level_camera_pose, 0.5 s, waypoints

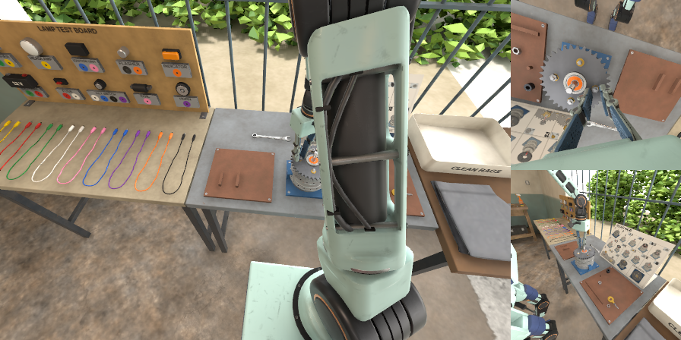R 152 576 469, -1 100 0, -91 -1 -42, 20. Base. Camera 711, 0 82 57, 100 0 0
R538644367499600500409499458020 B500500500

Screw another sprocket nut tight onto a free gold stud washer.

R537644366499600500473500404017
